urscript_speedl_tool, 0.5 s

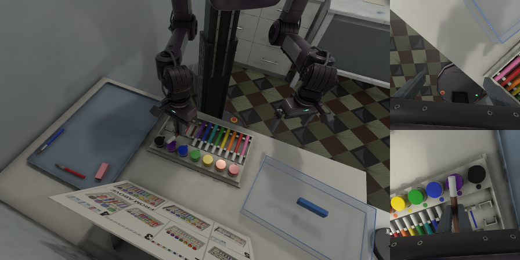R -39 594 415, 0 99 -14, -78 8 62, 11. L 337 572 430, 0 100 0, -98 0 -22, 110. Base. Camera 670, 2 82 58, 100 -2 0

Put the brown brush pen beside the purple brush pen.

speedl(in_tool([-0.104, -0.024, 0.002, -0.13, -0.20, -0.47]), a=5) # right
rq_move(255) # right
speedl(in_tool([0.000, 0.000, 0.000, 0.00, 0.00, 0.00]), a=5) # left
rq_move(0) # left
set_base([0.000, 0.000, 0.000])
